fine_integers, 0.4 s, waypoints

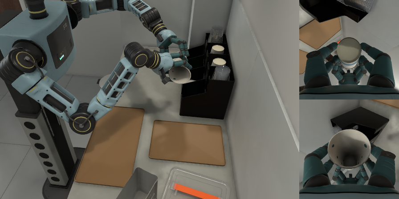R 597 -37 293, 66 50 -56, -65 0 -76, 70, tips 19 -43 131, 19 43 131, -19 42 132, -19 -39 131. L 591 39 294, 61 -62 -49, 64 2 76, 50, tips 18 32 131, 19 -33 131, -19 -34 131, -19 34 131. Base. Camera 591 -845 855, -10 74 -67, 99 13 0
59733,-3743,29321,-17222,13340,-2955,6982,1866,-4267,13110,1857,4335,13098,-1857,4169,13153,-1857,-3855,13121,59119,3854,29419,16832,12394,1657,4961,1845,3248,13063,1857,-3334,13116,-1857,-3381,13086,-1857,3443,13106,0,0,0

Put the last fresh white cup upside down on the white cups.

59745,-3750,29328,-17212,13341,-2958,8730,1866,-5331,13114,1857,5372,13101,-1857,5319,13155,-1857,-5288,13122,59114,3856,29412,16829,12395,1655,3268,1843,2926,13046,1857,-2887,13037,-1857,-2814,13003,-1857,2869,13022,3,9,-1
